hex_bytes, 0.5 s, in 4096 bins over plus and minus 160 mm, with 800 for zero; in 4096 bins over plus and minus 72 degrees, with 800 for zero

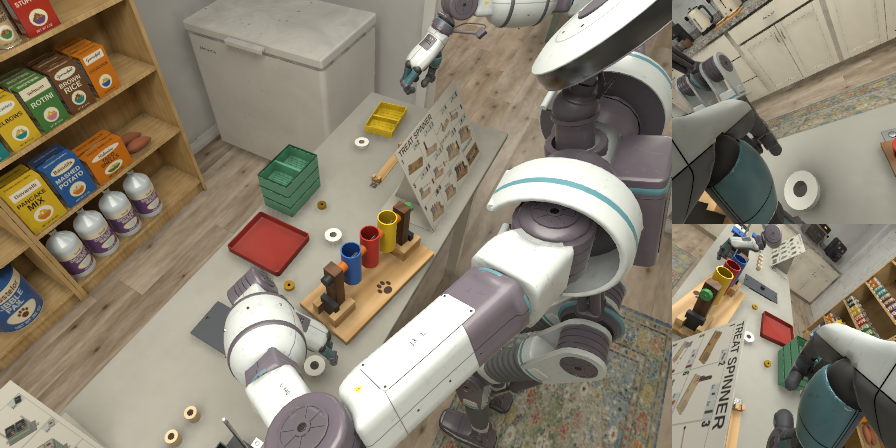R 198 764 1171, -11 99 10, -80 -3 -60, 15, tips 24 33 133, 26 83 135, 9 54 93. L -119 1037 466, 0 100 0, -97 -1 24, 61, tips 21 -3 153, 21 -113 154, 9 -54 93. Base. Camera 1907, -4 76 65, 100 6 0

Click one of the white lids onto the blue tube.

67953E79674088EADBDF88008008008008008008008008008008008008008008007D0800800800800800800800800800800800800
